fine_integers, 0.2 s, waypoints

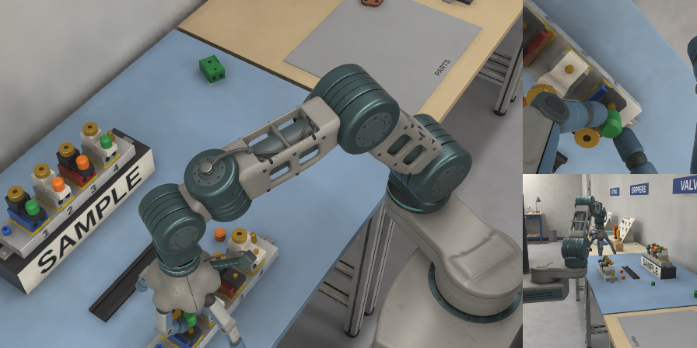R 401 349 123, 0 -1 -100, 0 100 -1, 15, tips 0 -17 157, 97 0 155, 0 18 157, -98 0 156. Base. Camera -19 742 1149, 37 -52 -77, -82 -57 0
40127,34918,12257,-59,31411,-129,1531,0,-1652,15690,9746,0,15546,0,1780,15691,-9764,0,15607,0,0,0

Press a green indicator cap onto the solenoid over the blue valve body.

40047,35037,11698,-46,31463,-14,48,0,-782,15290,9752,0,15540,0,400,15008,-9741,0,15619,7,4,-2
